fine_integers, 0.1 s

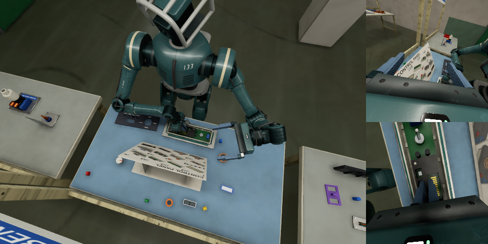R 262 74 866, 2 38 -92, 100 0 2, 9. L 416 257 1238, 34 -91 -23, -94 -34 -3, 110. Base. Camera 627 195 1873, -37 -13 -92, -27 96 -2
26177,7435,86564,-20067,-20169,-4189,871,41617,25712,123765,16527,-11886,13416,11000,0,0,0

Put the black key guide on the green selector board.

26177,7436,86165,-20076,-20167,-4187,0,41620,25723,123766,16527,-11886,13417,11000,-16,12,0
